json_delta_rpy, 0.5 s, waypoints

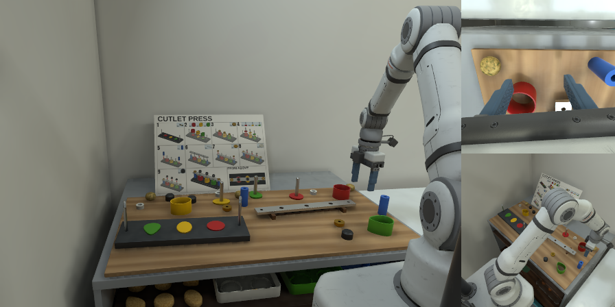R 574 -203 77, 1 1 -100, -100 -4 -1, 73. Base. Camera -292 488 469, 93 -24 -29, -24 -97 3

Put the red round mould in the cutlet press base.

{"arm": {"position": {"x": 25.3, "y": 37.1, "z": 10.0}, "rotation": {"roll": -0.4, "pitch": -0.3, "yaw": -0.4}}}
